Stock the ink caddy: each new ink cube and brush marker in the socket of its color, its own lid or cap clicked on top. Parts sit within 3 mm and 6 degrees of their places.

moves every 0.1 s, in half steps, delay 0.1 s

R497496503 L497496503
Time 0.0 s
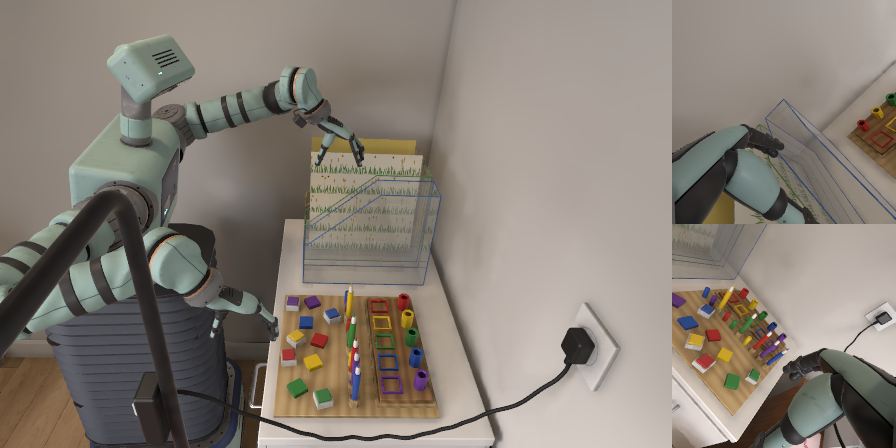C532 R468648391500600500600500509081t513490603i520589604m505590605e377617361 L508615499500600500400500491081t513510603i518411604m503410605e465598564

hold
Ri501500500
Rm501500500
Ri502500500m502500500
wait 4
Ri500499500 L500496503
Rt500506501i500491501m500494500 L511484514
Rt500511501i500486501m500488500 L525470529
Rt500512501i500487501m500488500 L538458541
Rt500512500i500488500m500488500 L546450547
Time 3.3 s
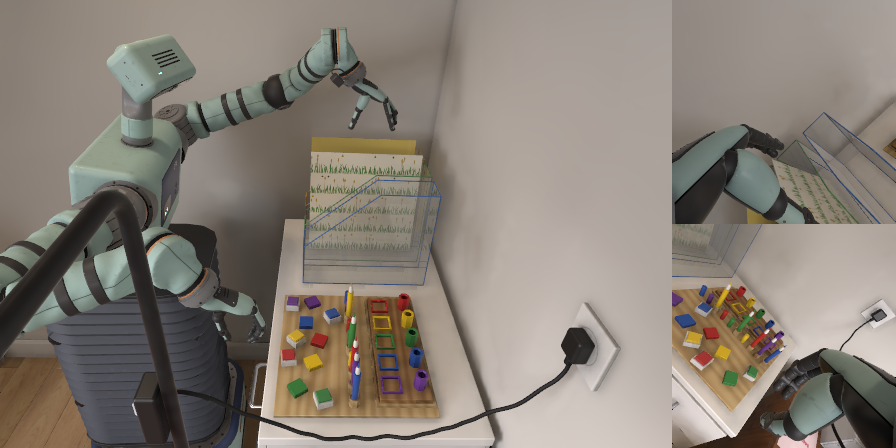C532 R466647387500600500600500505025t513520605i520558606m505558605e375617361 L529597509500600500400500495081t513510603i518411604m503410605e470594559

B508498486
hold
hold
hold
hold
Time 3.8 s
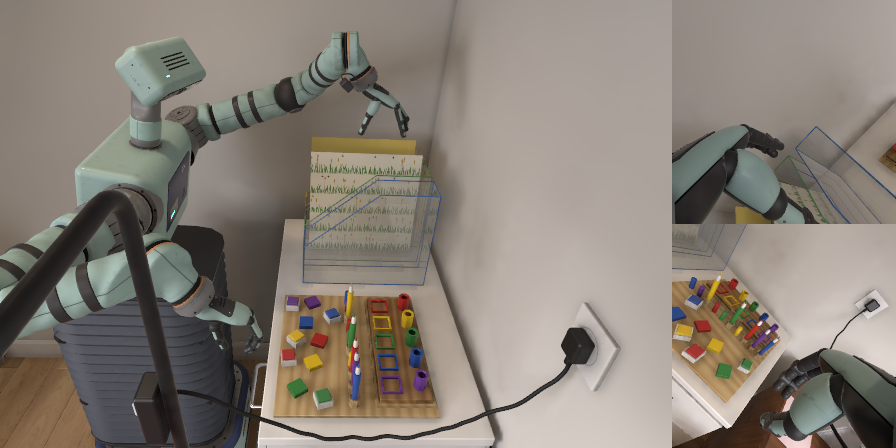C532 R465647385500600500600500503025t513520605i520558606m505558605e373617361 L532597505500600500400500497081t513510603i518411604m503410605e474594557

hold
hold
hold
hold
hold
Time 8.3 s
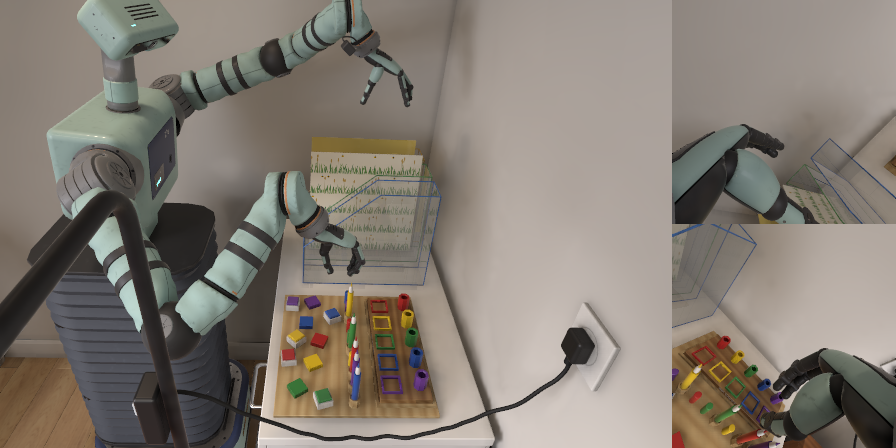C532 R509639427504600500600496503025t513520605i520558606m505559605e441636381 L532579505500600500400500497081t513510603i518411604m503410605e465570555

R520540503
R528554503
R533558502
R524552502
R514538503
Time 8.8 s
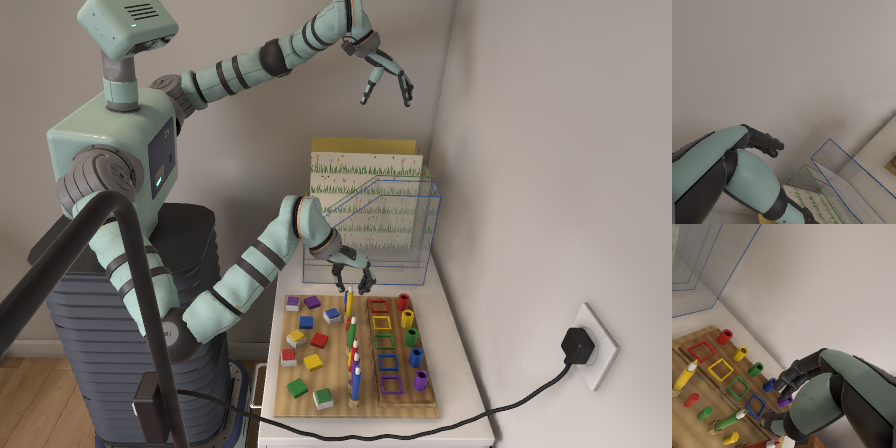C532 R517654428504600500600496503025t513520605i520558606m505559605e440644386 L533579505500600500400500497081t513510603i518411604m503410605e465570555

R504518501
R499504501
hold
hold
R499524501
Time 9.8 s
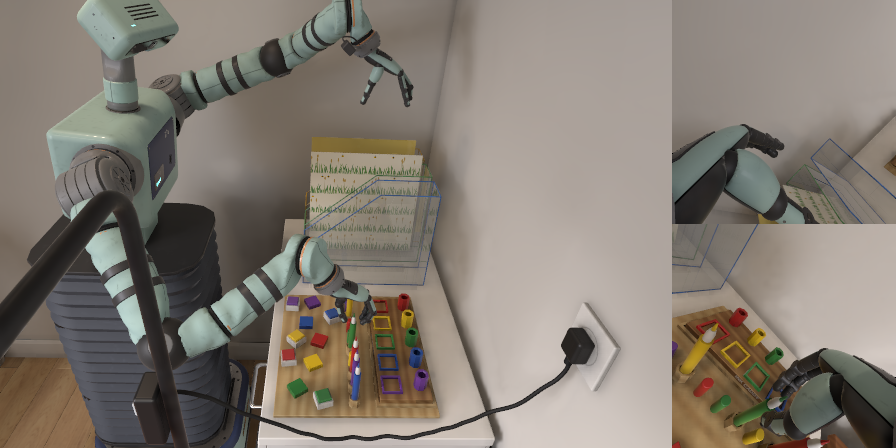C532 R518676428504600500600496503019t513524605i520555606m505556605e433653388 L532579505500600500400500497081t513510603i518411604m503410605e465570555

R496522501t500506500i500493500m500495500
Rt500505500i500493500m500495500
Rt500505500i500493500m500495500
Rt500500499i500498499m500495500
R499490501t500503499i500496499m500499500
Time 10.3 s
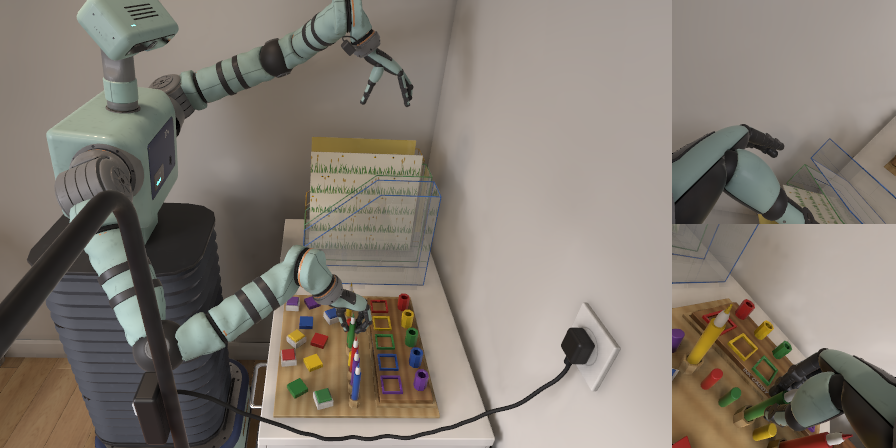C532 R518679428504600500600496503009t513528605i520548607m505549606e432654389 L532579505500600500400500497081t513510603i518411604m503410605e465570555

R499466501t501508498i499495498m500498499
R501440501t501510497
R513428504t501508498
R527426507e549474516
R558444511500502500500m500498498
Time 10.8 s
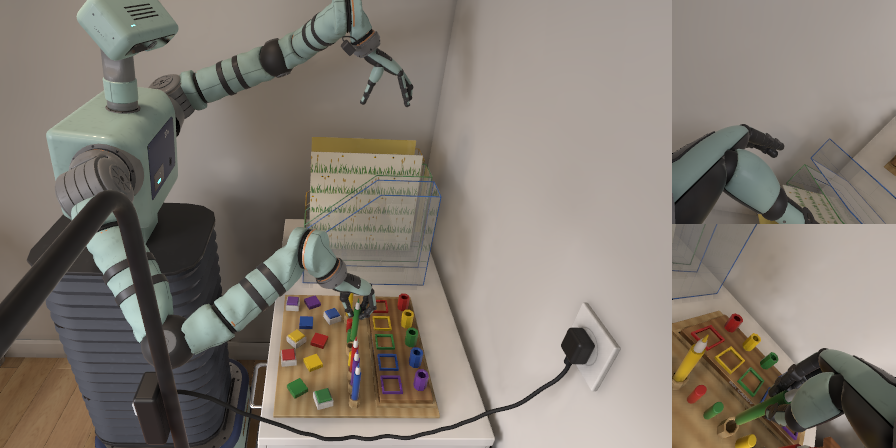C532 R521665428504600500600496503007t512529605i520548606m505550606e439649389 L532579505500600500400500497081t513510603i518411604m503410605e465570555

R585464515
R596472518
R596476518499500499500t501508498i499495498m500497499
R585486515i499494498
R568498512t502509497
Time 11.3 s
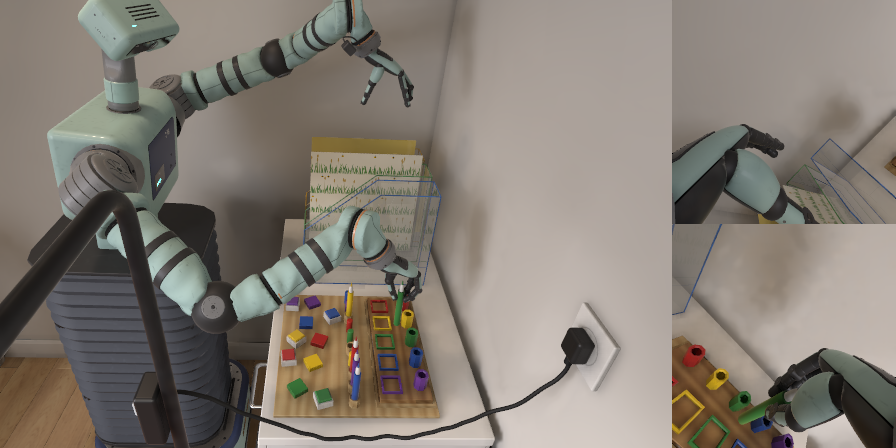C532 R547658432503600500600497502007t512529605i521547606m505550605e457638403 L533579505500600500400500497081t513510603i518411604m503410605e465570555

R539514509
R516526504
R503518500t502508498
R497504500
hold
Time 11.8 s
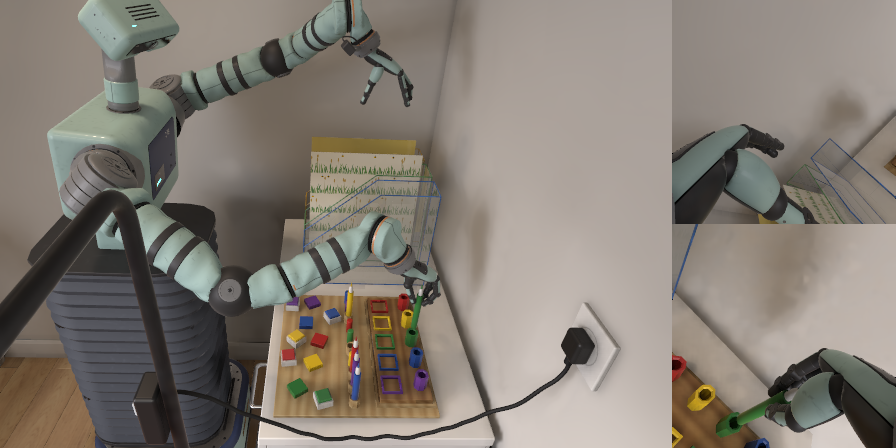C532 R552663433504600500600496502007t513529605i521547606m505550605e460637406 L532579505500600500400500497081t513510603i518411604m503410605e465570555

hold
R497514500
R497534500501500501500
R497540503
R497540503
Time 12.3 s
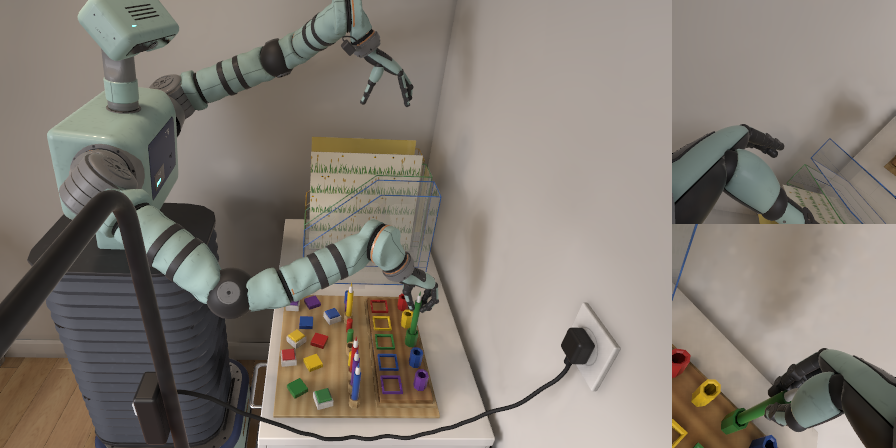C532 R552669433503600501600497502007t513529605i521547606m505550605e459639407 L533579505500600500400500497081t513510603i518411604m503410605e465570555

R496534501
R497522500t501506498i499496499
R497510500t501502500i500499500m500499500
Rt500499500i500501500m500501500
Rt500499500i500501500m500502500
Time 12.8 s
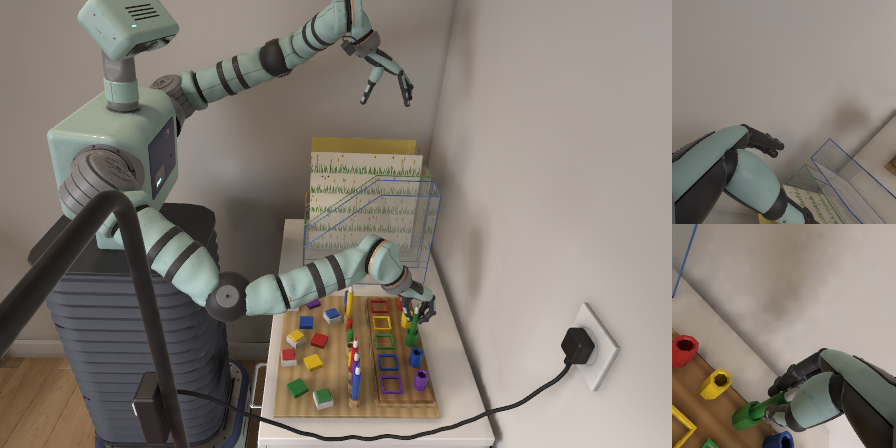C532 R552675433503600501600497502009t512528605i521549606m506550605e458641408 L532579505500600500400500497081t513510603i518411604m503410605e465570555

Rt500498500i500502500m500502500
Rt500498500i500503500m500503500
Rt500495500i500507500m500505500
Rt500495499i499507499m500505500
Rm500503500
Rt500498500
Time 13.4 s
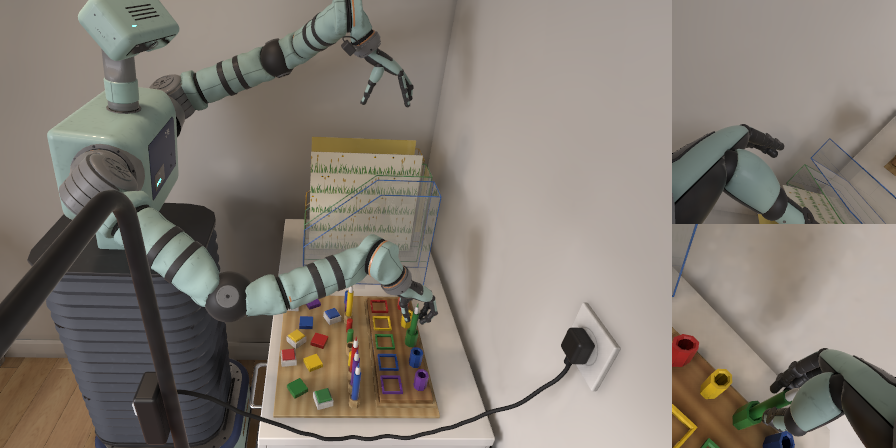C532 R552675433503600501600497502020t512523605i521555606m506556605e458641408 L533579505500600500400500497081t513510603i518411604m503410605e465570555

hold
hold
R497464503
R493430504
R484412510
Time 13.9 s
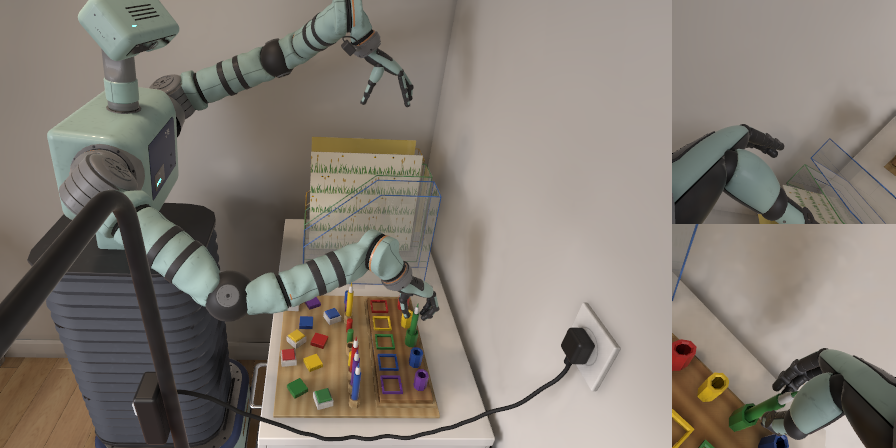C532 R552668433503600501600497502023t512522605i520557605m506557605e459640407 L533579505500600500400500497081t513510603i518411604m503410605e465570555

R472412517t501498500i500502500m500502500
R446446530
R420482544i500501500
R407504551
R405512554500498500500
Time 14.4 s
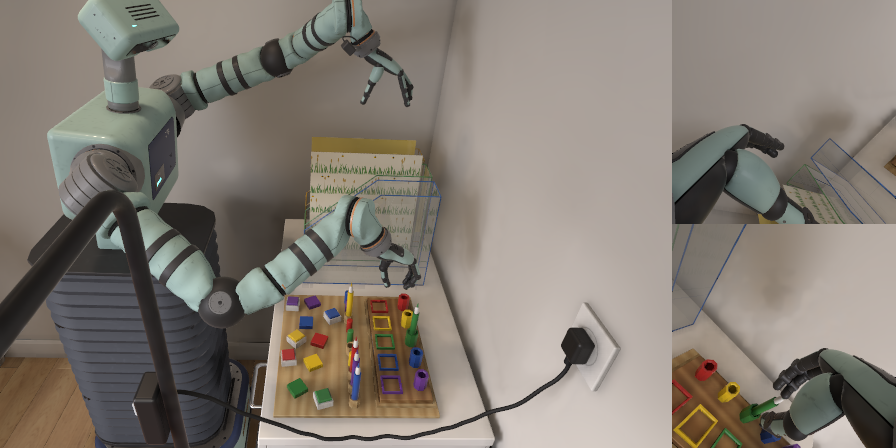C532 R536657442504600500600496502026t513520605i520559605m506559605e454644404 L532579505500600500400500497081t513510603i518411604m503410605e465570555

R407516551
R417518547
R442524535
R466528519e483516500
R484518510
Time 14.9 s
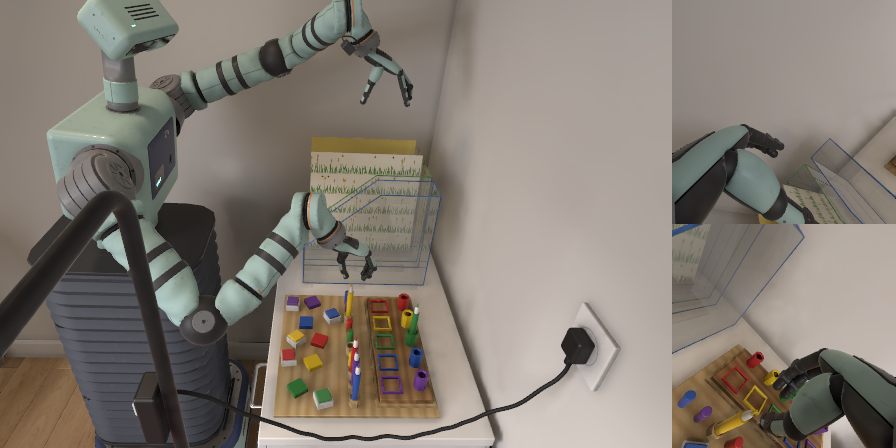C532 R518663452505600501600495503026t513520605i520558605m506559605e447653404 L532579505500600500400500497081t513510603i518411604m503410605e465570555

hold
R496498501
hold
R497500503
R499516501
R499536501497500500500
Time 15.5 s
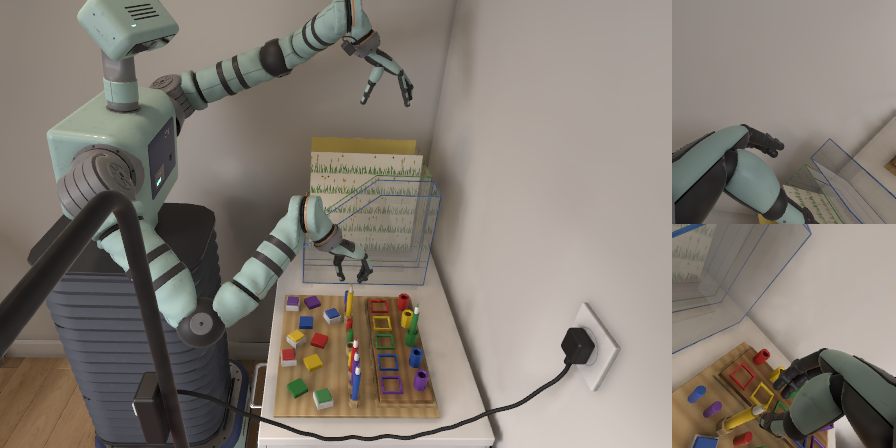C532 R517665452504600501600496503026t513520605i520558605m506559605e445654403 L532579505500600500400500497081t513510603i518411604m503410605e465570555

R499548501
R497550503t500504500i500497500m500497500
R496540501t500506500i500495500m500495500
R497526500t500506500i500495500m500495500
R499512501t500506500i500495500m500495500
